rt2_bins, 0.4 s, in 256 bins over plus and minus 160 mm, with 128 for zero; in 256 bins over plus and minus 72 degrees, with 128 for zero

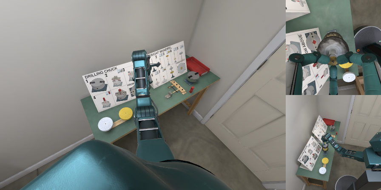R 455 438 266, 0 0 -100, -84 -55 0, 18, tips 0 -18 135, 15 8 136, -15 9 136. Base. Head 46 52. Camera 82 53 825, 42 44 -79, 72 -69 0

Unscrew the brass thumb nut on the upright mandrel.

0 128 127 127 127 128 55 208 128 124 128 130 130 128 126 130 128 128 128 128 128 128
